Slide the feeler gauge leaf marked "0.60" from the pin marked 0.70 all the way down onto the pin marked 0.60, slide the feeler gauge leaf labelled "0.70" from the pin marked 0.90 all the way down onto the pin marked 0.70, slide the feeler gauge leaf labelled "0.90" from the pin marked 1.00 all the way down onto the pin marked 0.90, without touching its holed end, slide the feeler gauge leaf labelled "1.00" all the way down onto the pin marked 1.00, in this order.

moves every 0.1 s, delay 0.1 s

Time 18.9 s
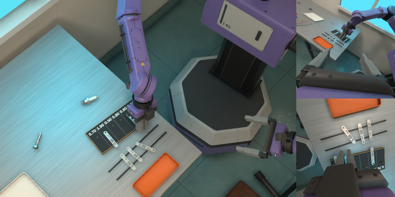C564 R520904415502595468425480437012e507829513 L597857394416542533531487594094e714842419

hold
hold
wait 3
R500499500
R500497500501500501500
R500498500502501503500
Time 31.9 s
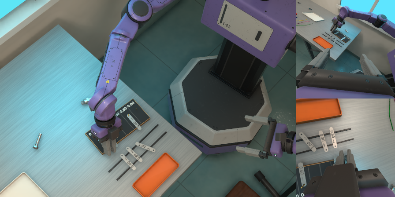C564 R493904393511588453426476437012e513847498 L597857394416542533531487594094e715842419

hold
R500500500
R500501500
R500502500
R500503500
R500504500
R500504500
R500503500
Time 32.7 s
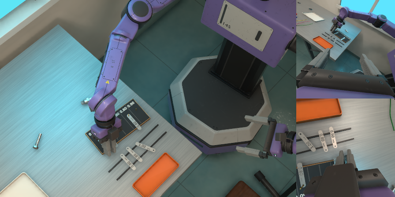C564 R493905393511588453426476437012e513848498 L597857394416542533531487594094e714842419

R500503500
hold
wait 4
R501501500
hold
R501503500
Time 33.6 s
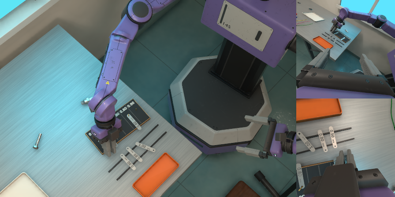C564 R493906393511588453426476437012e513848498 L597857394416542533531487594094e714842419

R500504500
R500505500
R500504500
R500503500
hold
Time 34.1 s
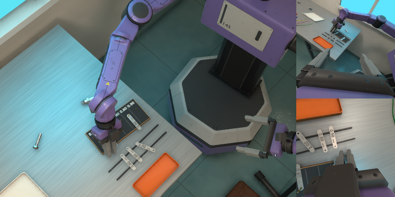C564 R493908393511588453426476437012e513849497 L597857394416542533531487594094e715842419

hold
hold
R500500500500500500510
R500500500500500500508
hold
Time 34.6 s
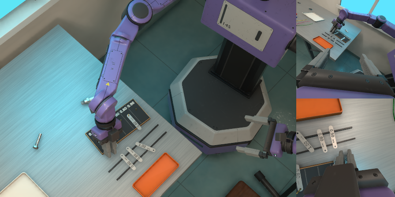C564 R493908393511588453426476437022e513849497 L597857394416542533531487594094e714842419

hold
R500499500
R501495501
R503490501501500500500
R506487504503500501500
R511487508507501501500
R515488512511502502500
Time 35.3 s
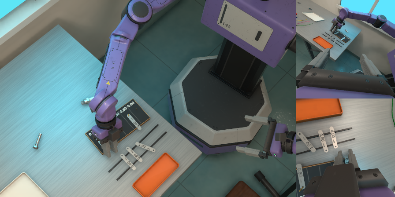C564 R494906393511588454426476437020e513848498 L597857394416542533531487594094e714842419

R517490515514503503500
R516493514513503503500
R512497512511502503500
R508502507508501502500
R503505504
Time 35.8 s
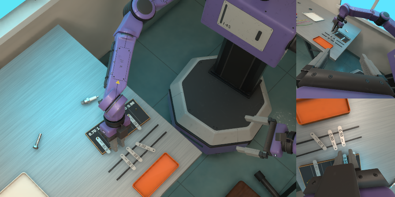C564 R500903397507594468424484436020e515841496 L597857394416542533531487594094e714842419

R501505501
hold
hold
hold
hold
hold
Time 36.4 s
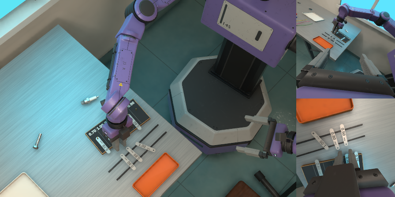C564 R501904398506596472424486436020e517842495 L597857394416542533531487594094e714842419

hold
R499503500500501500500
R499506499
R499511498
R499513498500501500500
R499512499
R499509499
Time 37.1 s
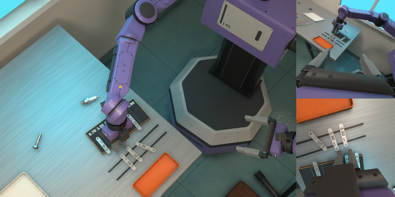C564 R501907398506596472424486437020e517843494 L597857394416542533531487594094e715842419

R498505500
R498503501
R498501502
hold
hold
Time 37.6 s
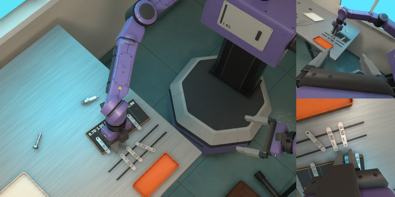C564 R500909398506596472424486437020e517845494 L597857394416542533531487594094e715842419

R499500501
R499500501500500500493
hold
R500500500500500500494
hold
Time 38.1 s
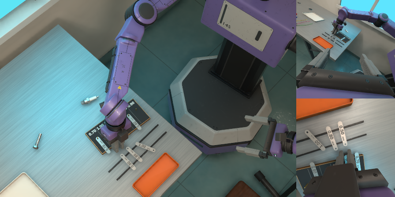C564 R500909398506596472424486437013e517844494 L597857394416542533531487594094e715842419

R500500500500500500496
R500500500500500500496
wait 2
R500496500
R500491500
R500486500
R501484501
R504485504
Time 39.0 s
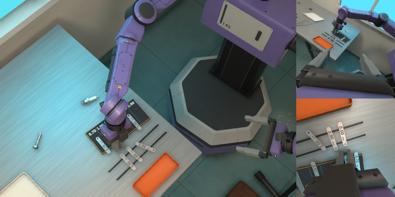C564 R500907398506596472424486437012e517844494 L597857394416542533531487594094e714842419

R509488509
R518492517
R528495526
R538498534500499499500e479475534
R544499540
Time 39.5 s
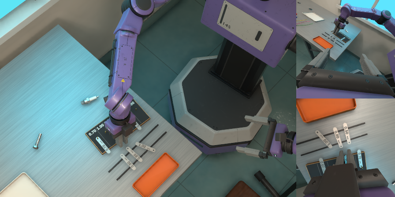C564 R504903402505596471423486437012e513838500 L597857394416542533531487594094e714842419

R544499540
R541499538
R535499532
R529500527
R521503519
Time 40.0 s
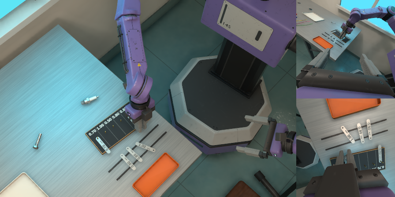C564 R521902416506596471424486437012e507830513 L597857394416542533531487594094e714842419

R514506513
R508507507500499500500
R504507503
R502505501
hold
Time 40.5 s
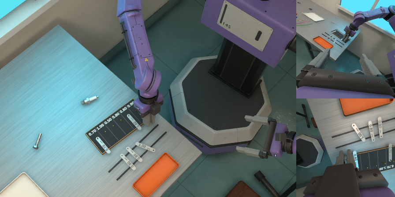C564 R526904421506596471424486436012e506828515 L597857394416542533531487594094e714842419

hold
hold
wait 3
R500499500498500498500
R500497500495500496500
R500496500492499493500
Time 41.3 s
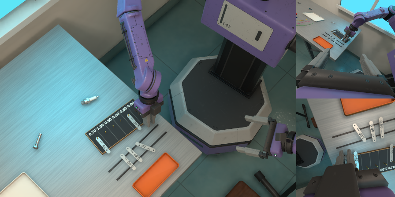C564 R527905421507595471424486436012e506829515 L597857394416542533531487594094e715842419

R500496500491499492500
R500498499493499494500
R501501499495499496500
hold
R500502500
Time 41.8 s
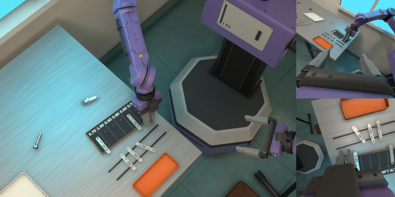C564 R527904421515591462424486437012e502832521 L597857394416542533531487594094e715842419

hold
hold
hold
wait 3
R499501501
hold
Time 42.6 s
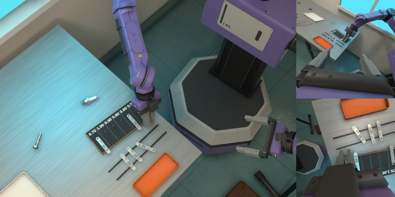C564 R527905421515591461424485437012e502833521 L597857394416542533531487594094e715842419

R499502501
R500502501
R500502500
R500503500
R500503500
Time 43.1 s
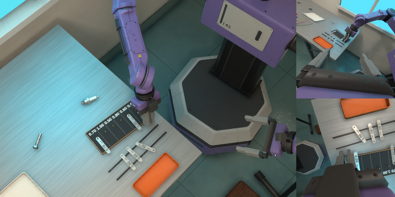C564 R527905421515591461424485437012e502833522 L597857394416542533531487594094e715842419

R500503500
R500503500
hold
hold
hold
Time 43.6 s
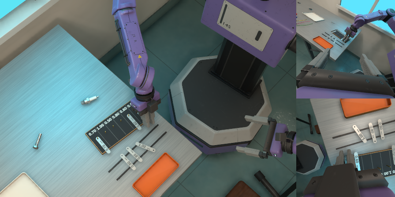C564 R527906421515591461424485437012e502833521 L597857394416542533531487594094e715842419

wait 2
R500501500
R501502500
R501503500
R501504500
R500505500
R500504500
